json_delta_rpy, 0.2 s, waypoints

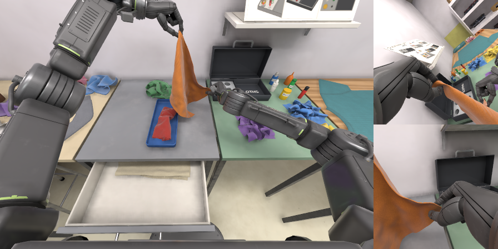R 651 -98 903, 51 59 -63, 85 -47 26, 0, tips 13 35 103, 15 45 104, 6 38 53, -9 36 47, -18 35 43. L 648 25 1134, 16 -51 -85, -21 82 -53, 0, tips 12 -34 103, 15 -44 103, 5 -38 53, -8 -36 47, -18 -35 43. Base. Head 0 49. Camera 133 0 1266, 66 0 -75, 0 -100 0

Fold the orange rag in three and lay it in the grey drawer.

{"right": {"position": {"x": -12.4, "y": -16.1, "z": 31.1}, "rotation": {"roll": -10.1, "pitch": -1.4, "yaw": 6.1}, "thumb": {"thumb_x": 0.6, "thumb_y": 9.3, "thumb_z": -3.9}, "index": {"index_x": 1.2, "index_y": -9.5, "index_z": -4.0}, "middle": {"middle_x": 0.0, "middle_y": 0.0, "middle_z": -0.1}, "ring": {"ring_x": -0.2, "ring_y": 0.2, "ring_z": -0.4}, "little": {"little_x": 0.4, "little_y": 0.0, "little_z": 0.0}}, "left": {"position": {"x": -11.6, "y": 20.8, "z": 5.0}, "rotation": {"roll": 5.6, "pitch": -4.4, "yaw": -1.2}, "thumb": {"thumb_x": 1.6, "thumb_y": -8.3, "thumb_z": -3.3}, "index": {"index_x": 1.0, "index_y": 8.5, "index_z": -3.7}, "middle": {"middle_x": 0.0, "middle_y": 0.2, "middle_z": 0.2}, "ring": {"ring_x": -0.1, "ring_y": -0.2, "ring_z": -0.1}, "little": {"little_x": 0.4, "little_y": 0.4, "little_z": -0.1}}}
